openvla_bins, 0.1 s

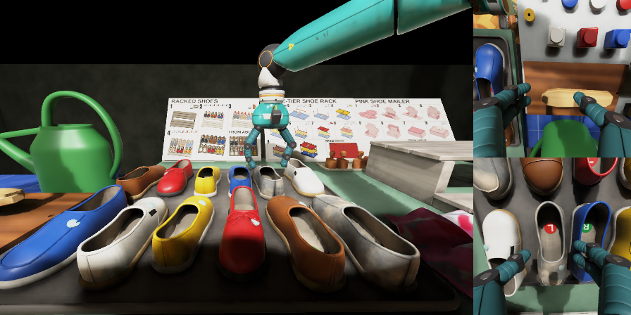R 83 11 445, 0 97 26, -100 0 -1, 66, tips 0 -42 145, 12 41 147, -12 41 147. L -434 -5 234, 0 96 27, -100 -1 1, 66, tips 0 42 146, 12 -41 147, -12 -41 147. Base. Head 0 15. Camera 203, 0 -97 -26

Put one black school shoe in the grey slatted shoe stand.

128 136 130 128 127 128 117 128 130 128 128 126 128 128 126 128 128 128 128 128 128 128 133 128 128 128 128 128 128 128 128 128 128 128 128 128 128
